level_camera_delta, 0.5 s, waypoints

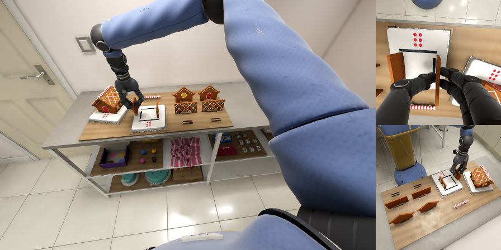R -306 495 642, 0 100 7, -99 1 -12, 3, tips 0 -15 176, 15 10 178, -15 10 178. Base. Camera 615, 0 72 70, 100 0 0

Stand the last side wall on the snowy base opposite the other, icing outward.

R500506500500500501497t500511495i500490496m500493497
